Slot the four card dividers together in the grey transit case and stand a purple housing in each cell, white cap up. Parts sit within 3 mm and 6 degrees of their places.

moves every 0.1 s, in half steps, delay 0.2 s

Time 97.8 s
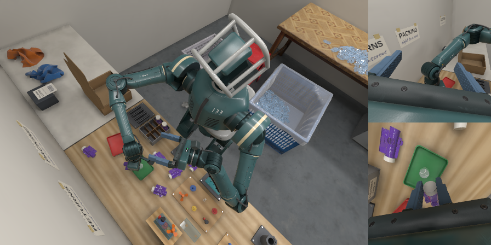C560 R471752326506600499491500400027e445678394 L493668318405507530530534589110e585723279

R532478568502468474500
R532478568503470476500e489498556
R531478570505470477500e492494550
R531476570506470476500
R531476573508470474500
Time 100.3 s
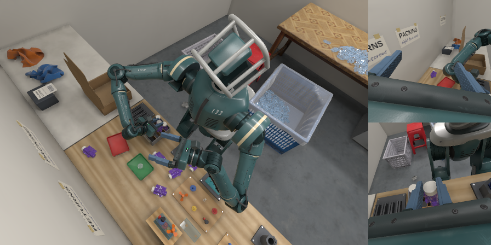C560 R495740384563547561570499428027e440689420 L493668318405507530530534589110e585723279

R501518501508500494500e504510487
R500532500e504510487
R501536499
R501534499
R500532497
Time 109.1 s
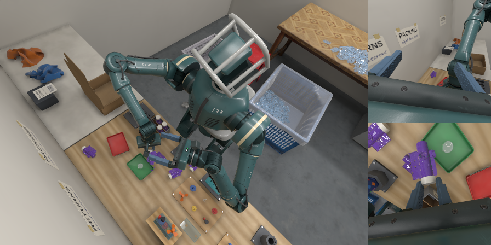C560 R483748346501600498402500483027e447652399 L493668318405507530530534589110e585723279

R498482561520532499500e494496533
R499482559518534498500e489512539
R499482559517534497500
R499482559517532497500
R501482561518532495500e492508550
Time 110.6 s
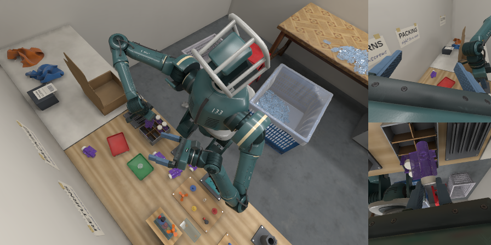C560 R483736392531590532427500569027e443663442 L493668318405507530530534589110e585723279

R500506503501502499500
hold
hold
R501502501505500494500
R503504503512500487500
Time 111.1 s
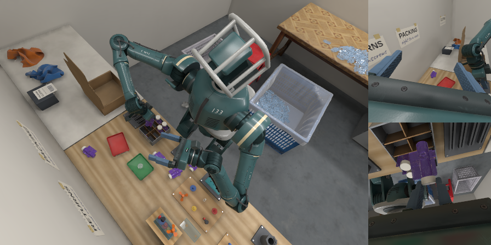C560 R483738393534588533430500572027e443665443 L493668318405507530530534589110e585723279

R504506504518500481500
R506506505520500478500
R507506507522500477500e491528472
R506506505523500475500e490532469
R504506504522500477500
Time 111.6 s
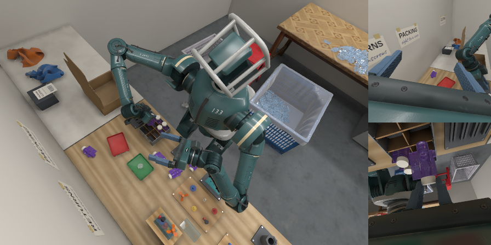C560 R484740394545577544430500572027e441666438 L493668318405507530530534589110e585723279

R504506504521500481500
R503504506516500485500
R502506504511500488500
R501518501
R500532500501500499500
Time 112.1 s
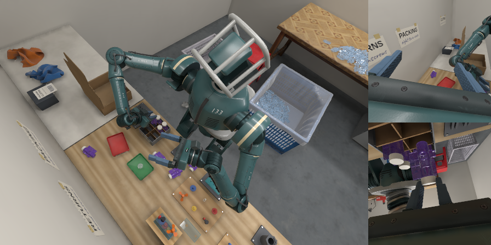C560 R485741396558559557430499572027e440672430 L493668318405507530530534589110e585723279

R501536499
R501532499
R501532499500500500500
R500534500
R500532500
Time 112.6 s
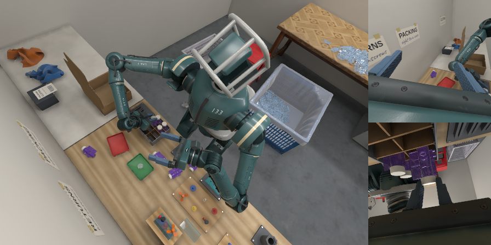C560 R485750395559557558430499572027e439677426 L493668318405507530530534589110e585723279

R499528501
R499520501
R500514500
hold
hold
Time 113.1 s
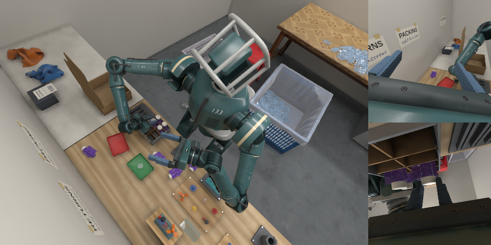C560 R485756396559557558430499572027e439681424 L493668318405507530530534589110e585723279

hold
R500502500500500500518
hold
hold
hold
hold
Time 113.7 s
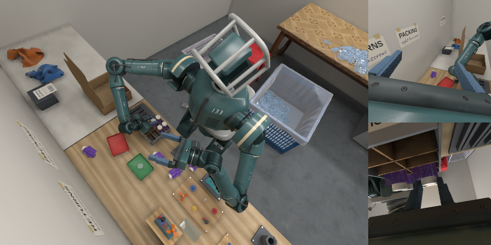C560 R485756396558557558430499572035e439681424 L493668318405507530530534589110e585723279

hold
R496488493499502501500
R488464481496504504500
R490454455492504509500
R504464422490506510500e500472456
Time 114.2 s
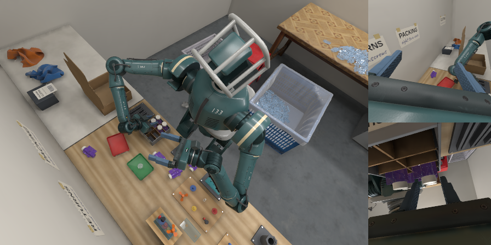C560 R485754395559557557431499572045e439680424 L493668318405507530530534589110e585723279

R519480397490506510500
R526494390490506510500
R530502391490506510500
R533506391490508510500
R535510393492508509500
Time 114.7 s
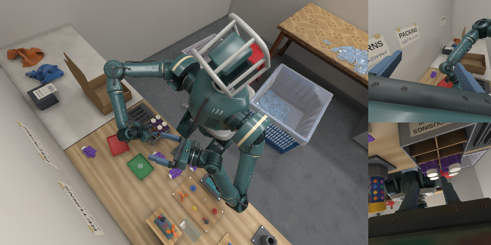C560 R489748369555568548435499576045e440676408 L493668318405507530530534589110e585723279

R535512393492508509500
R533512391490506510500
R533512391490506510500
R535512393490506510500
R535516393492508512500
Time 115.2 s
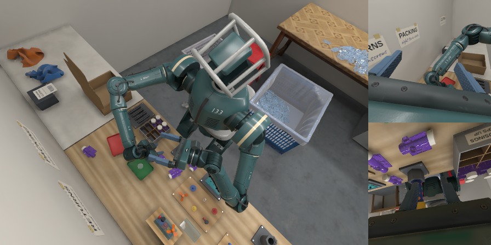C560 R498751341551576540439500580045e448678386 L493668318405507530530534589110e585723279

R530520394491508513500
R530524394491508513500
R524530413491508513500
R516538441491508513500
R506534467492506512500
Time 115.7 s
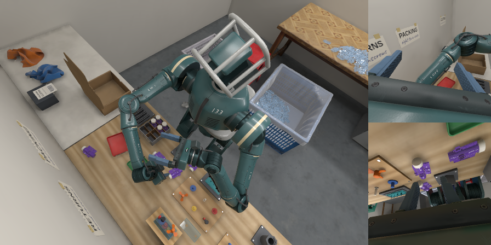C560 R506755316546583531444500583045e460681369 L493668318405507530530534589110e585723279

R501520487
hold
hold
hold
R505524510e500504500
R511550518
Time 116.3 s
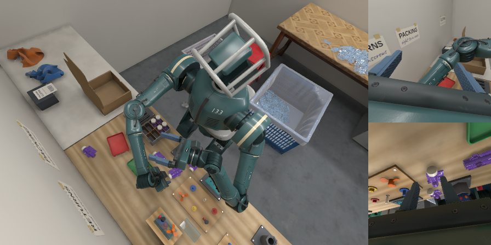C560 R508761310542587526447500585045e466684364 L493668318405507530530534589110e585723279

R516560521
R515554516500502500500
R512546511
R510534507
R506518503
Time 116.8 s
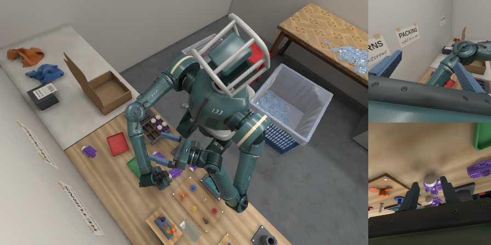C560 R510771314542587526447500585045e467689364 L493668318405507530530534589110e585723279

hold
hold
R497500500499500501460
R497500500499500501460
R500500500500500500460
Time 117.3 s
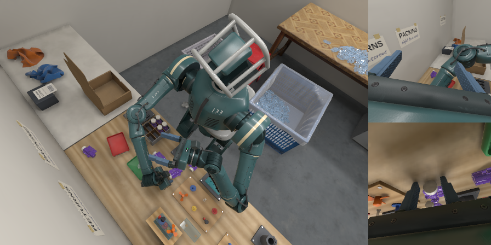C560 R512776315542587526447500585045e468691364 L493668318405507530530534589110e585723279

R500500500500500500467
hold
R500500500
hold
hold
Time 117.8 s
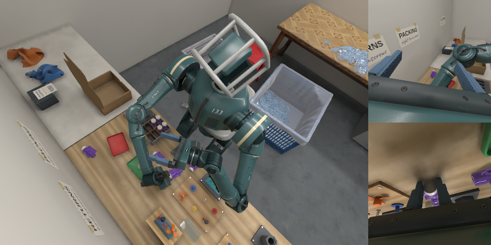C560 R512776315541587525447500585027e467691364 L493668318405507530530534589110e585723279

R500476500499494501500
R499452501497486503500
R495438506495476506500
R492440514495468509500
R488452519493464510500
R488466522490464510500
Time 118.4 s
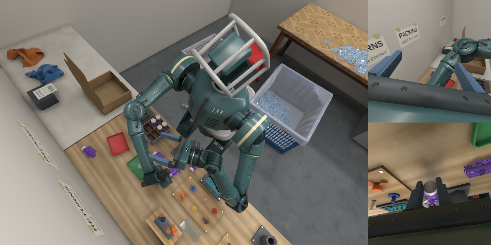C560 R511766316535589528437501578027e466685364 L493668318405507530530534589110e585723279

R487478523489464509500
R487482523489462509500
R487486523490462507500
R485490522489462509500
R485492522488464507500
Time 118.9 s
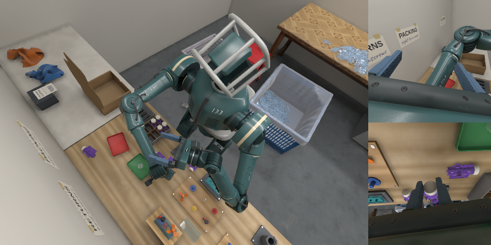C560 R507759321518594528415501552027e464675366 L493668318405507530530534589110e585723279

R487490523487464505500
R487490523487464505500
R488490522487462505500
R488490519487462502500
R487490520487462502500
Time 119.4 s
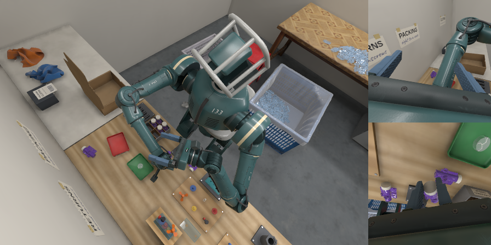C560 R503756328503598519402500518027e460667370 L493668318405507530530534589110e585723279

R488490522486464500500e483476527
R488490522486464500500e483474530
R489488520486464498500
R491490522486462498500
R491490522487462496500
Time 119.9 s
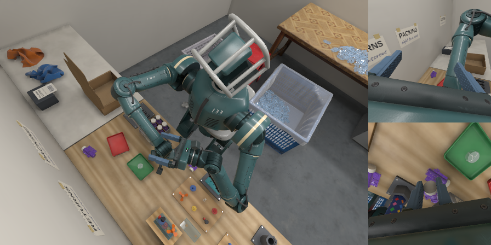C560 R500753333499600508401500487027e456662376 L493668318405507530530534589110e585723279

R491490522487462496500
R491488519487464496500
R492488520489464495500
R492490523490464493500
R492490523488464492500e480498547
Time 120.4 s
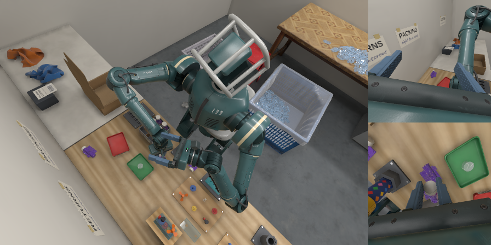C560 R498750339503600495412500452027e449660389 L493668318405507530530534589110e585723279

R492490523488462492500e482498549
R494488521488462492500
R494488521490464490500
R495488523491464489500
R495488523491462489500
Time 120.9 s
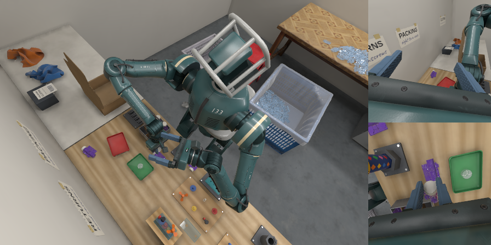C560 R496747344512599488431500428027e445659400 L493668318405507530530534589110e585723279

R495488526491462489500
R494488524494462489500
R495490526495462487500
R495490526495462487500
R494488527495462487500e497510538
